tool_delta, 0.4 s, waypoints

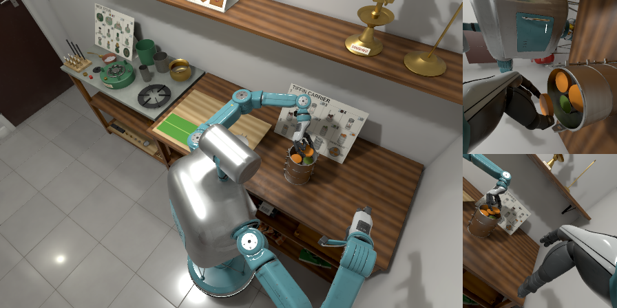R 349 879 299, 15 97 21, 54 -26 80, 96, tips 15 -12 123, 21 106 124, 4 106 125. L 301 1064 726, 50 72 -48, 69 0 72, 30, tips 15 -15 124, 15 -76 125, 6 -44 63. Base. Camera 1296, -4 83 56, 100 5 0

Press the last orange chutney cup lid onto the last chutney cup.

R501500500500500500500 L500498521502500504485t501484498i502515497m500500500 B500500500
